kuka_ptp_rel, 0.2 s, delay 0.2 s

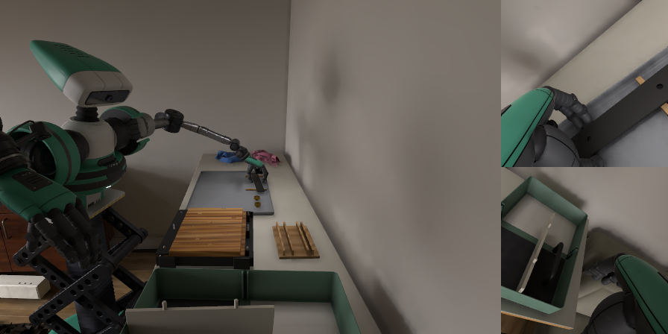R joints 17 65 44 105 71 -106 -2, 400 -524 297, -1 0 -100, 100 -2 -1, 96, tips 15 -12 123, 21 106 124, 4 106 125, -13 107 122, -28 104 102. L joints 109 82 -123 74 95 -27 5, 540 593 20, 6 1 -100, -98 -21 -6, 43, tips 16 -18 124, 24 -75 125, 7 -76 125, -10 -40 66, -21 -39 60. Torso joints 204. Base. Camera 767 -884 566, -17 94 -30, 98 18 0

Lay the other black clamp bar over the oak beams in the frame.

L: GRIP(29.5)
L: SET_thumb({thumb_x 0.5, thumb_y 1.0, thumb_z 0.1})
L: SET_index({index_x 0.0, index_y 1.7, index_z 0.1})
L: SET_middle({middle_x 0.3, middle_y 4.1, middle_z 0.0})
